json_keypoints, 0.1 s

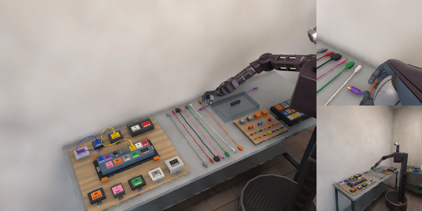R 618 29 48, 14 47 -87, 96 -28 0, 8, tips 15 25 91, 15 54 92, 5 36 63, -8 34 56, -18 33 50. Base. Camera -122 1307 1311, 51 -56 -65, -77 -63 -6
{"arm": {"points": [601.0, -27.3, 152.2, 604.6, 33.3, 47.8, 631.3, 25.4, 47.8], "thumb": [14.5, 24.8, 90.7], "index": [14.8, 54.4, 91.9], "middle": [4.8, 36.1, 62.7], "ring": [-8.3, 33.8, 56.0], "little": [-17.8, 32.6, 50.1]}, "base": [0.0, 0.0, 0.000]}

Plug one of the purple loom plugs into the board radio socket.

{"arm": {"points": [604.8, -37.3, 141.2, 610.3, 23.7, 37.1, 636.8, 15.2, 37.2], "thumb": [14.6, 24.5, 90.7], "index": [14.7, 54.5, 92.0], "middle": [4.8, 36.3, 62.1], "ring": [-8.3, 33.8, 56.2], "little": [-17.9, 32.6, 49.6]}, "base": [0.1, 0.0, 0.000]}
